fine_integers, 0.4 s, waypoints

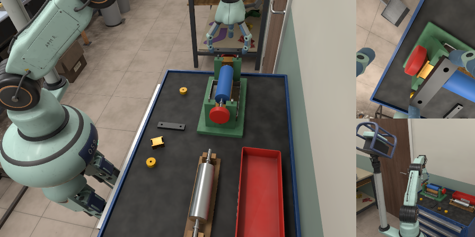R 610 214 1114, 0 0 -100, -17 -99 0, 104, tips 0 -66 147, 50 27 146, -51 27 146. Base. Camera 542 -523 1572, -13 67 -74, 99 6 -12
61045,21363,111435,-31274,2680,20,10362,0,-6563,14685,4985,2660,14647,-5072,2663,14635,0,0,0

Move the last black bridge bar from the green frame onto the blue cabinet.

51003,25491,110760,-31354,2690,82,8907,0,-6562,14683,3125,2270,14547,-3178,2252,14529,-6,-16,0
